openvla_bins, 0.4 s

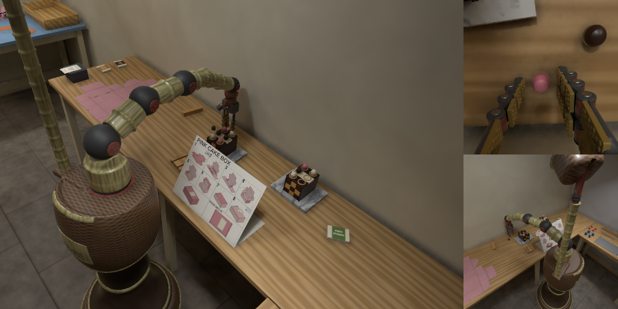R -17 -158 2016, -7 76 65, -68 -51 53, 43. Base. Camera 1222, 7 -76 -65

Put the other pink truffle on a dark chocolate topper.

128 128 128 128 126 127 42 128 128 128
